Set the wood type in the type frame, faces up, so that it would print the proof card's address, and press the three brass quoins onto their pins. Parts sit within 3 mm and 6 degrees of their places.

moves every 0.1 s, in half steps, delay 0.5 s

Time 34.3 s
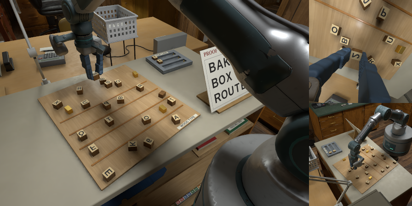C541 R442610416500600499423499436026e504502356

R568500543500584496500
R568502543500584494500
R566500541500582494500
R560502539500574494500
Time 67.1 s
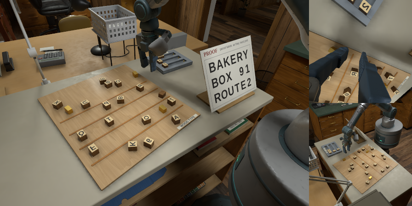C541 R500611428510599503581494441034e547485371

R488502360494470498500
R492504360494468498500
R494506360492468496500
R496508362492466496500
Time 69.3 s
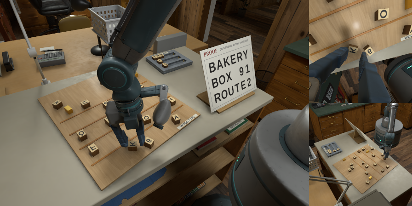C541 R492616339515599501598485510034e538474329

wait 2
R500508498
R496518496
R494524496
R498522498
R500516500
R500510500
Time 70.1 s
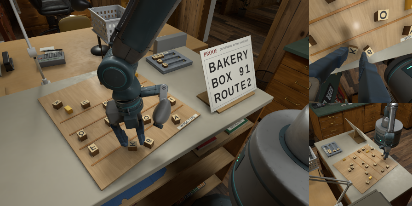C541 R492616339515599501598485510034e537475329

R498504500
R500500500
hold
hold
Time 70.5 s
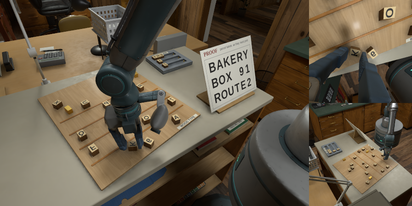C541 R491621338516599501598484510034e534478329

R502496500500500500485
hold
hold
R504498500
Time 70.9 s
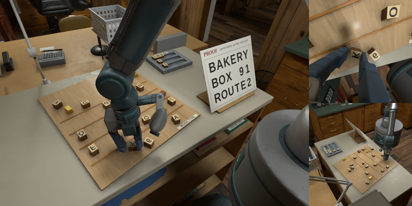C541 R490622338515599501598485510034e533479329

hold
hold
R502484500
R502460500500500500490
R506448514502512502500
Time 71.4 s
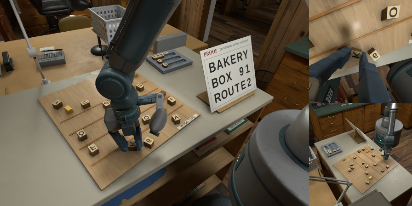C541 R490622338515599501598484510026e533479329

R512458542506536502500
R515474572510560504500
R517482594512576504500
R519484602514584506500
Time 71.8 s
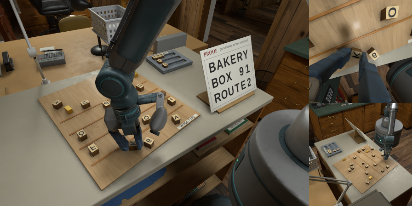C541 R490619339515599501598484510026e535477329

R521486604514586506500
R521488604514586508500
R519490606514586508500
R519492606514586508500
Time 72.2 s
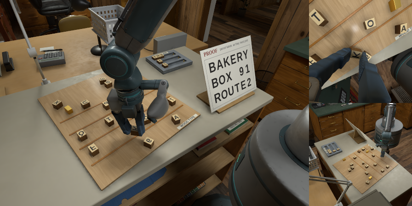C541 R492613351514599502595487473026e540473335

R521494608512586508500
R521494608512586508500
R521494610510586508500
R521494610510586510500
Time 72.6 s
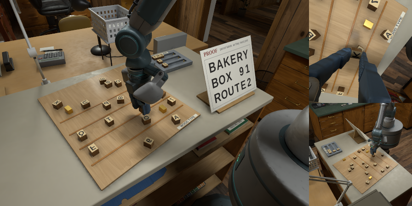C541 R496611372510599503563496422026e545472345

R521496612510586510500
R519496612510588510500
R521496612508588510500
R521496614508586512500
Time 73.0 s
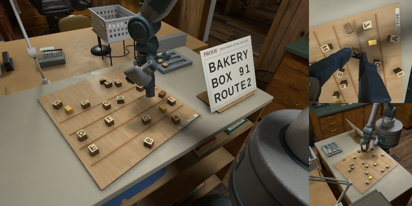C541 R500610394507600505507504400026e548474355

R521498616506586512500
R519498616506586512500
R519498618504586512500
R521498618504586514500
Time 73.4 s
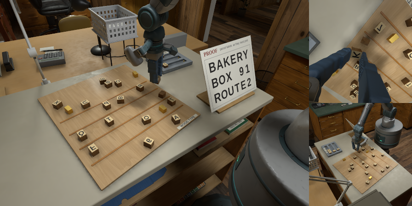C541 R504610417504600506447507415026e552478366

R521498620504586514500
R521500620504586514500
R521500622502586514500
R521502622502586514500
